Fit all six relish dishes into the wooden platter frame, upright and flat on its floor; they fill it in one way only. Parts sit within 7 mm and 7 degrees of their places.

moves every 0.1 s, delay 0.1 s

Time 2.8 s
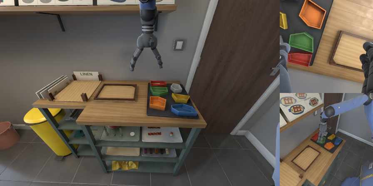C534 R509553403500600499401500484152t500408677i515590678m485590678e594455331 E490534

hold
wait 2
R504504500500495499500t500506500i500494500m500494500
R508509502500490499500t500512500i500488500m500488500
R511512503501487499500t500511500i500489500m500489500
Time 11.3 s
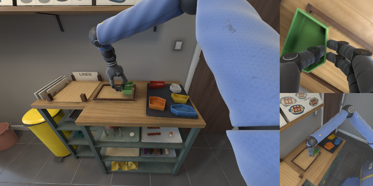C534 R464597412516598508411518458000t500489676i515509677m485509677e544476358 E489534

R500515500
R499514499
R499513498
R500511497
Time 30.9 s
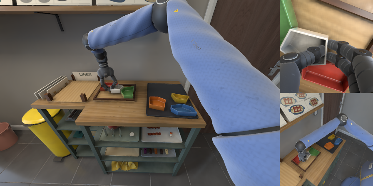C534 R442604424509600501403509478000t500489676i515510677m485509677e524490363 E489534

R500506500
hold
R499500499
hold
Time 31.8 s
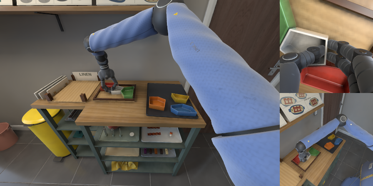C534 R443607425509600501403509478000t500488676i515510677m485510677e525492364 E489534

Rt500497500i500504500m500504500
R499496499t500492500i500509500m500509500
R500490498t500490500i500509500m500510500
R501482498500499500500t500493500i500508500e496491495
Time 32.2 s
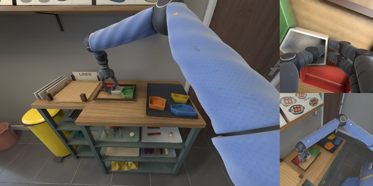C534 R443607424509600501403509478009t500483676i515515677m485514678e525491364 E489534

R506473495500497500500e502484492
R514468491500495500500e512479491
R528474484500492500500
R541483479500489500500
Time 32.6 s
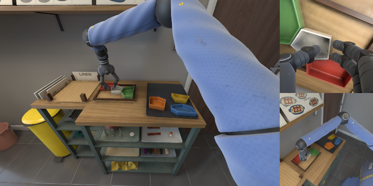C534 R446597423509600502404509474023t500476676i515522678m485522678e528484360 E489534

R547492476500488500500
R548496475499488499500
R546498475499487499500e547487493
R546499475499486499500e547487491
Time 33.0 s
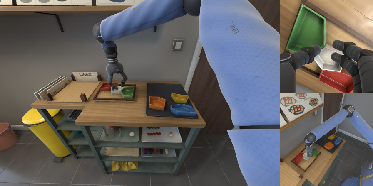C534 R464593413508600504410509458024t500476676i515523678m485522678e550476358 E489534

R547498475500486499500e548489490
R548499475500486499500e549492489
R547499475499486499500e549494487
R547498475499486499500e549495486
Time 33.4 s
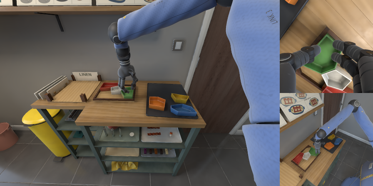C534 R484593403508599506420510440024t500476676i515523678m485522678e571470353 E489534

R547498475499486499500e549496484
R547498476500485499500e549497482
R547499475500485499500e549499481
R547499475499485499500e550501479
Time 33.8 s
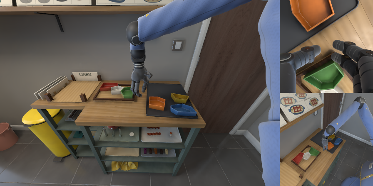C534 R504593393507599508435510425024t500476676i515523678m485522678e592468345 E489534

R547499475499486499500e550503477
R547499475500486499500e551505475
R547498476500486499500e551507474
R547498476499486499500e551510472
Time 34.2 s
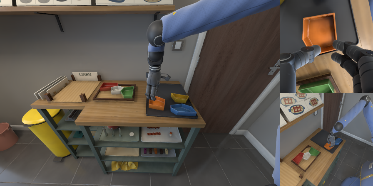C534 R524593382505599509453511412024t500476676i515523678m485522678e614468334 E489534

R547499475499487499500e551513470
R547499475500487499500e552516468
R547499475500488499500e552520467
R545500476500489499500
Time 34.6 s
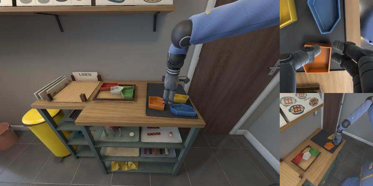C534 R544593372503599510472511405024t500476676i515523678m485522678e636473320 E489534

R541503478500490499500e549538475
R535506482500492499500e542541481
R524509488499494499500e527531489
R512510493499496498500
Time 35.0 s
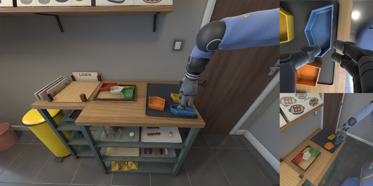C534 R561595363501599511486511402024t500476676i515523678m485522678e656487308 E489534

R503506497
R500501499500500499500
hold
hold
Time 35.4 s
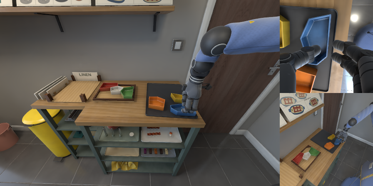C534 R564598361502599510490511401024t500476676i515523678m485522678e659491307 E489534

R500505499500501500500t500503500i500497500m500497500
R501512499t500504500i500496500m500496500
R500517499t500504500
R499518499t500504500i500496500m500496500
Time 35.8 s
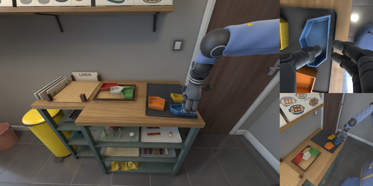C534 R565601361502599510489510401019t500479676i515521678m485520678e659493308 E489534

R499516498t500504500i500496500m500496500
R499511498t500504500e504508501
R499505498t500504500i500496500m500496500e503505500
Rt500504500i500496500m500496500e503504499
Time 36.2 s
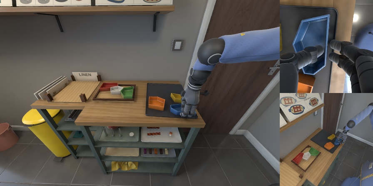C534 R565608361502599510489510401010t500483676i515516678m485516678e659496311 E489534

Rt500504500i500496500
Rt500499500i500496500m500496500
Ri500496500m500496500
Ri500501500m500499500
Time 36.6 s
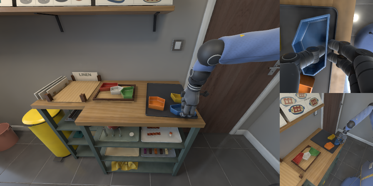C534 R565608361502599510489510401003t500486676i515512678m485512678e659496311 E489534

Rt500510497i500495498m500495498
Rt500520491i500488494m500488494
Rt500525487i500482491m500482491
Rt500523488
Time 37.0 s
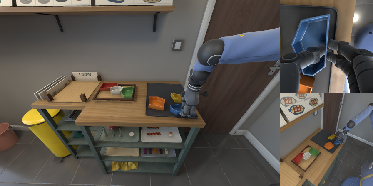C534 R565608361502599510489510401000t500489676i515510677m485510677e659496311 E489534

R499497499
R499490499i500482492
R499481499
R499471499500502500500e503492489
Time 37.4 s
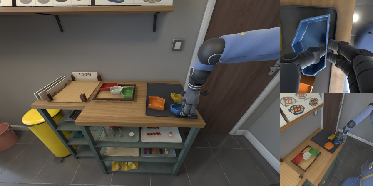C534 R565606361501599510489510401000t500489675i515510677m485510677e659495310 E489534

R495466502500505500500e498486491
R482470515500514500500e480476508
R468479528500524500500e462470526
R459488535500531500500e451471537
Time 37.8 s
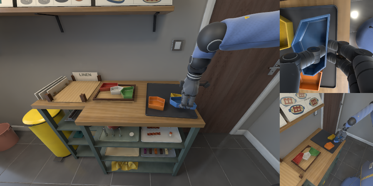C533 R560594365502599510475510404000t500489675i515510677m485510677e655488310 E489534

R457494536501534500500e449478539
R460497535501535500500e451485538
R461498534501535501500e453491536
R462498533501535501500e454495533
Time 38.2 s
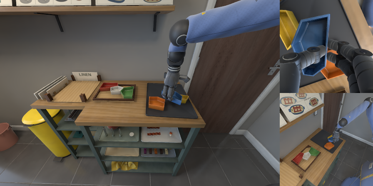C534 R544593381508599507432510427000t500489675i515510677m485510677e633477326 E489534

R462498533501535501500e455499532
R462498532501535500500e457502530
R464498531501535500500e458504529
R464498531501535500500e460507527
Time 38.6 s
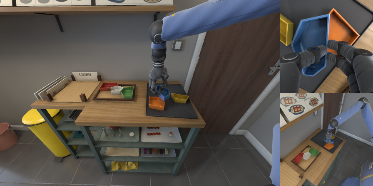C534 R529593395510599502405510471000t500489675i515510677m485510677e613474340 E489534

R465498531501535500500e459506524
R465499531501535500500e454498517
R464498531501535500500e454499516
R464497530501535500500e458508519
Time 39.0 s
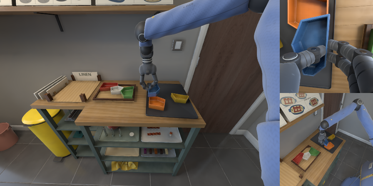C534 R514592409510599497403511522000t500489675i515510677m485510677e594475349 E489534

R465498531501534500500e461514520
R465499532501534500500e455508515
R464498533501535500500e453509514
R462497533501535500500e455517517
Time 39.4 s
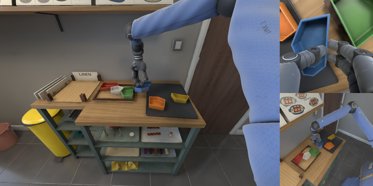C534 R500592423508599492426511567000t500489675i515510677m485510677e575478357 E489534

R461498533501535500500e453518516
R461499534501535500500e447517513
R460499535501533500500e446521512
R463500533501530500500
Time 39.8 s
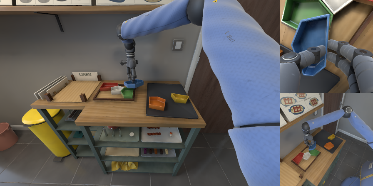C534 R484592438504599489469512594000t500489675i515510677m485510677e555483363 E489534

R467501529501525500500e451525509
R476503520501518500500e460517504
R484503512501512500500e473512502
R493500505
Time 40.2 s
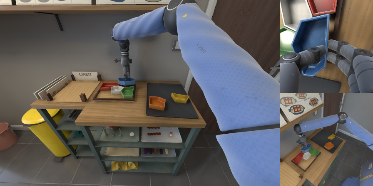C534 R472594449500599489502511599000t500489675i515510677m485510677e536492366 E489534

R498499501
R500499499501500500500
hold
R499498498
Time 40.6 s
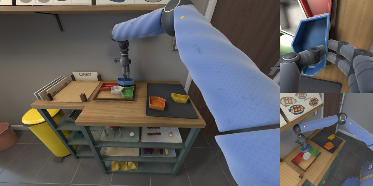C534 R471594451500599490505510599000t500489675i515510677m485510677e533493366 E489534

hold
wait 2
R500498498
hold
hold
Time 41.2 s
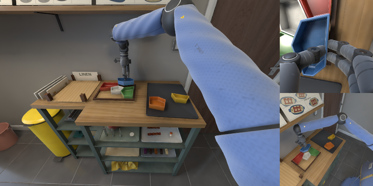C534 R471594450500599490505510599000t500489675i515510677m485510677e534493366 E489534

hold
R500503498501500500500
R500508497502501500500
R501513497502501500500
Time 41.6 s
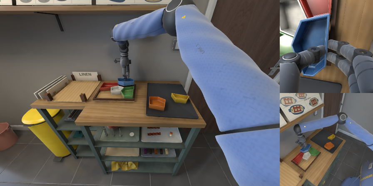C534 R471596450500600491505509599000t500489675i515510677m485510677e535493366 E489534

R500515498
R499515498
R498514499
R499511498
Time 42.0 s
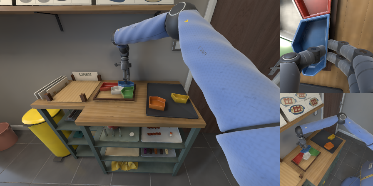C534 R471603450500600492506508600000t500489675i515510677m485510677e539496368 E489534

R500508498
R500503499
hold
hold
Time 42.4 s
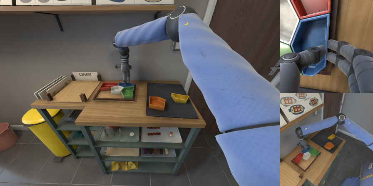C534 R471606450500600492506508600000t500489675i515510677m485510677e539498370 E489534

Rt500516493i500486494m500486494
Rt500506498i500495498m500495498
R499497498t500499500i500501500m500501500
Rt500498500i500502500m500502500
R499497499t500497500i500503500m500503500
R500496499t500496500i500504500m500504500
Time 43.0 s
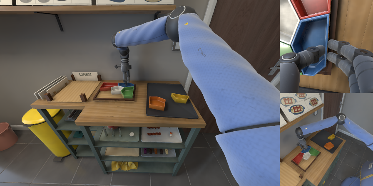C534 R471606450500600492506508600003t500487676i515512677m485512678e539498369 E489534

R500489498t500490500i500509500m500509500
R501482497
R508478490i500506500m500506500e509487495
R517479481500501500500i500503501e526483494
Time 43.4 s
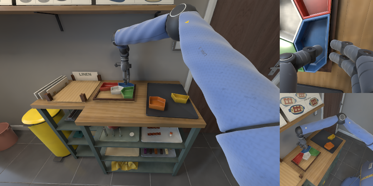C534 R471602450499600492506508600018t500478676i515519677m485519677e539496368 E489534

R528484472500502500500i500502501e544484494
R535491466500503500500m500501501e553488495
R539496464499504500500e556492494
R539498464499504500500e555495493
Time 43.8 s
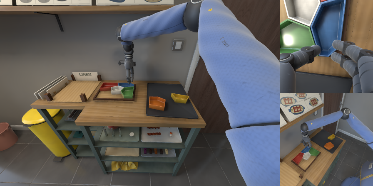C534 R481596439499600493508507599023t500476676i515522678m485522678e558488365 E489534

R540499466499503500500e553497491
R541499467499503500500
R543499469499504500500
R545498472499504499500
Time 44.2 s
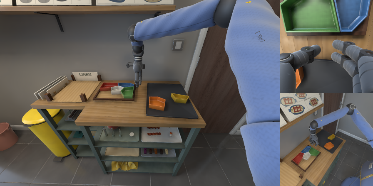C534 R498596425498600493513507599024t500476676i515522678m485522678e582485360 E489534

R547499475498504499500e545501485
R547499478498504500500e544501483
R548499480499504500500e544503483
R549498483499504499500e543505482
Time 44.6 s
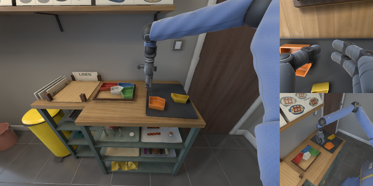C534 R518596414498600492519508598024t500476676i515522678m485522678e603485353 E489534

R550498486499504499500e541507482
R551499490499504499500e539508481
R552499492499503499500e537507480
R551499494499503499500e535508480
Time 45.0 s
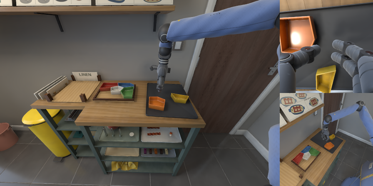C534 R539596408497600492525508596024t500476676i515522678m485522678e622488344 E489534

R551498496500503499500e534509480
R551499497500503499500e531510480
R546500498500503499500e526509482
R539501499499503499500e521509486
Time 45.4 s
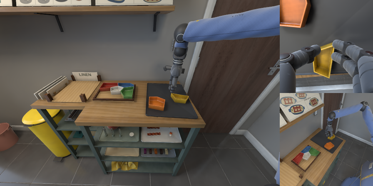C534 R561596406497600492529509595024t500476676i515522678m485522678e637491334 E489534

R528501500e514507492
R518503499500501499500e509506496
R508502499
hold
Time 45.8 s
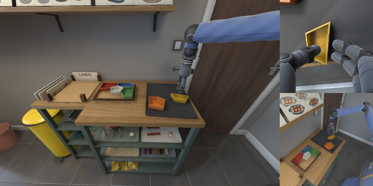C534 R574597406496600491532509594024t500476676i515522678m485522678e644494329 E489534

R499498499
hold
hold
hold
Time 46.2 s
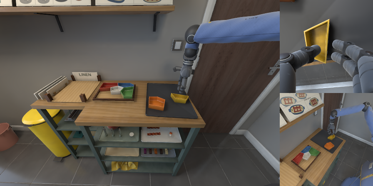C534 R575598406497600492532509594024t500476676i515522678m485522678e644494329 E489534

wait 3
R499505498t500504501i500495500m500494500
R499512498
R499518498t500504501i500495500m500494500
R499518499t500506500i500495500m500494500
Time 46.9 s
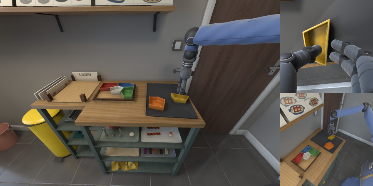C534 R575602406497600491532509594016t500479677i515518678m485518679e645495329 E489534

R499516499t500506500i500495500m500494500
R499511499t500506500i500494500m500494500
R499505499t500506500i500494500m500494500
Rt500506500i500494500m500495500
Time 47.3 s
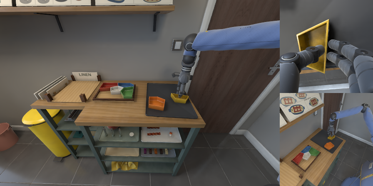C534 R575608406497600491532509594004t500486677i515513678m485511679e645499331 E489534

Rt500502499i500499499m500498499
Rt500511494i500493496m500491495
Rt500520489i500486492m500484491
Rt500526486i500481491m500479490
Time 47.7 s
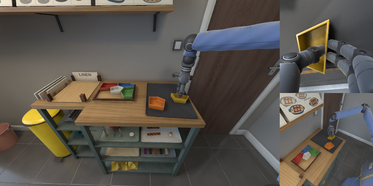C534 R575608406497600491532509594000t500488677i515510678m485510678e645499331 E489534

R499497499
R499489498t500524487e497495499
R499480498500499500500e496491498
R496469499500493500500e493485498
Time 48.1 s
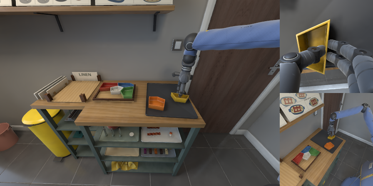C534 R575606406497600492532509594000t500489676i515510677m485509678e645498330 E489534

R491462498500486500500e487480500
R477463498500477499500e477476505
R463470497499469499500e464467509
R453480497499466499500e455462511
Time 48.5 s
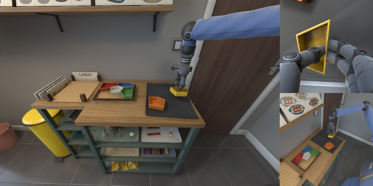C534 R568592406499600491507509599000t500489676i515510677m485509678e640490330 E489534

R452489496500466500500e457470512
R454496496500466500500e463482514
R456498497500466501500e465487515
R456499497500466501500e466488514
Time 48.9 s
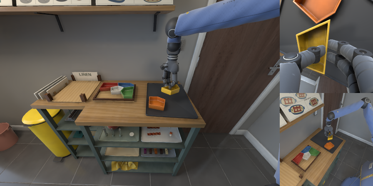C534 R549589405505600492458509590000t500489676i515510677m485509678e622476335 E489534

R457498496500466500500e466489512
R457497496500466500500e469496514
R458498496500466500500
R459499496500466501500
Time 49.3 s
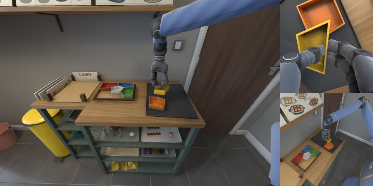C534 R531589405508600495420510559000t500489676i515510677m485509678e608471340 E489534

R459498496500466501500
R459497496500466500500e467491506
R459498496500466500500e465490505
R458498496500466500500e467491504
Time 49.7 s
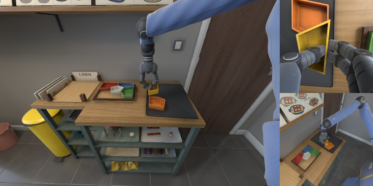C534 R514589404509600499401510512000t500489676i515510677m485509678e594468344 E489534

R459498497500466501500e469493504
R459498497500466501500e473499507
R459498496501466500500e473501507
R458499496501466500500e471499505
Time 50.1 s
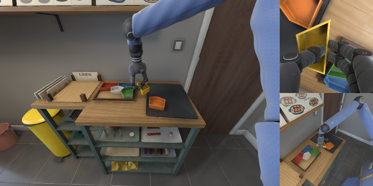C534 R497589403509600503408509463000t500489676i515510677m485509678e580464346 E489534

R457498496500466500500e469496502
R456498496500466501500e467495501
R455498496500466501500e467496500
R453499497501466500500e465497500
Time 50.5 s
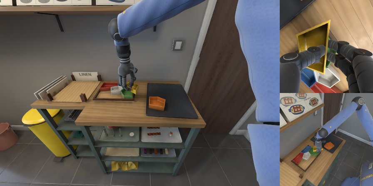C534 R479589402506600506437509423000t500489676i515510677m485509678e566462346 E489534

R453500497501467500500e464499501
R455504496500470501500e467502502
R461507497500474501500e472504502
R474510497501480501500
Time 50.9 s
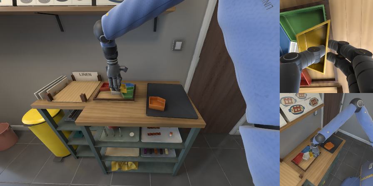C534 R460590402503600508479508403000t500489676i515510677m485509678e551461346 E489534

R485510498501487501500
R494506498500494501500
hold
R500498499
